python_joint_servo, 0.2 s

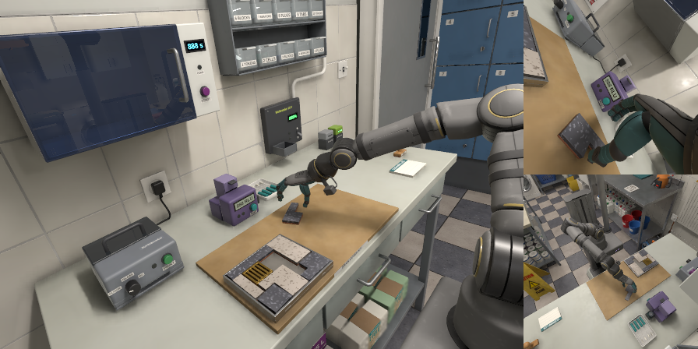R joints 77 44 79 111 -55 16 -2, 559 -45 68, 28 -3 -96, 87 43 24, 61, tips 12 2 105, 18 76 106, 3 76 106. Torso joints 498. Base. Camera 61 484 494, 69 -59 -41, -69 -72 -13
arm.servo_j([1.351, 0.766, 1.374, 1.940, -0.965, 0.273, -0.027])
arm.gripper.move(0.061)
arm.move_thumb(0.012, 0.002, 0.105)
arm.move_index(0.018, 0.076, 0.106)
arm.move_middle(0.003, 0.076, 0.106)
torso.move(0.498)
base.move(0.000, 0.000, 0.000)

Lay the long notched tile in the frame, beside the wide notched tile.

arm.servo_j([1.304, 0.831, 1.376, 1.868, -0.929, 0.405, -0.068])
